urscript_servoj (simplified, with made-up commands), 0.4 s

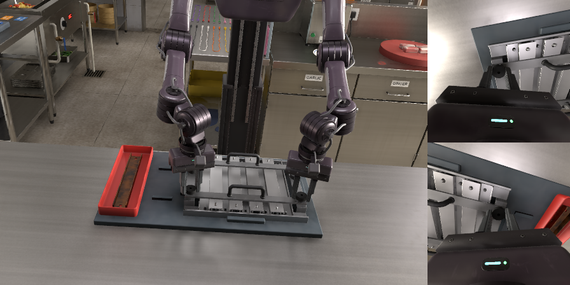R joints 32 4 -8 51 -47 -80 31, 577 -166 67, 0 0 -100, 35 -94 0, 29. L joints 34 2 -12 49 -49 -78 44, 576 135 67, 0 -1 -100, -24 -97 1, 28. Torso joints 906. Base. Camera 1433 -131 739, -85 2 -52, -2 100 7
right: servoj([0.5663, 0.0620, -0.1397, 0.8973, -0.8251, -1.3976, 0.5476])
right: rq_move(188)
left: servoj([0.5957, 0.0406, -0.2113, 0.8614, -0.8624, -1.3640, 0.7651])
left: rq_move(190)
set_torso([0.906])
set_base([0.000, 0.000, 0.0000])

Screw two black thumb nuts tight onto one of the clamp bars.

right: servoj([0.4790, -0.0097, -0.0988, 1.0086, -0.3608, -1.4776, 1.0533])
right: rq_move(255)
left: servoj([0.7336, 0.1191, -0.4501, 0.7300, -1.1156, -1.1465, 0.1541])
left: rq_move(255)
set_base([0.000, 0.000, 0.0001])
